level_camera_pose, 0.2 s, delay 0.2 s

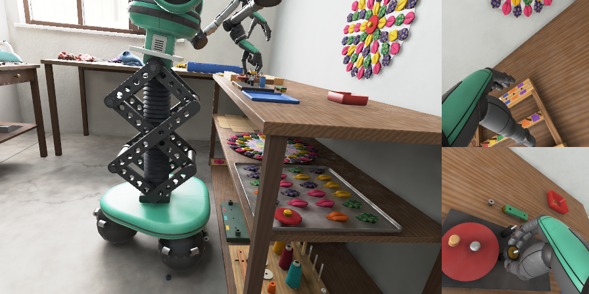R 140 40 1259, 0 100 1, 98 0 -20, 24, tips 15 27 125, 23 65 125, 6 66 125, -10 43 56, -22 42 51. L 198 -135 1588, 0 100 0, -100 0 -10, 96, tips 15 12 123, 21 -106 124, 4 -106 125, -13 -107 122, -28 -104 102. Base. Camera 916, 3 31 95, 100 -9 0
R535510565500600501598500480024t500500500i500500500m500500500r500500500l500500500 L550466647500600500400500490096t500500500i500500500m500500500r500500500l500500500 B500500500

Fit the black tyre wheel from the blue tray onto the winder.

R535517565500600501598500480009t500505498i500498500m500497499r500499503l501499501 L549466647
